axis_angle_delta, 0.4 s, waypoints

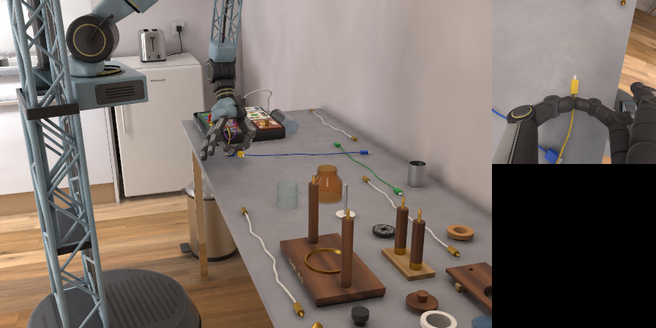R 440 -145 54, -6 -51 -86, -99 -5 10, 0, tips 0 -11 159, 30 106 170, 0 7 162, -30 106 171. Base. Camera -250 -1659 599, 41 85 -33, 90 -44 -3

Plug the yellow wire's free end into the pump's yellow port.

position: 0.0 0.0 0.4; rotation: -0.51 0.83 -0.22 0.1; thumb: 0.0 0.5 -0.3; index: 0.0 -0.8 0.4; middle: 0.0 -0.9 -0.5; ring: 0.0 -0.6 0.4
base: 0.0 0.0 0.0
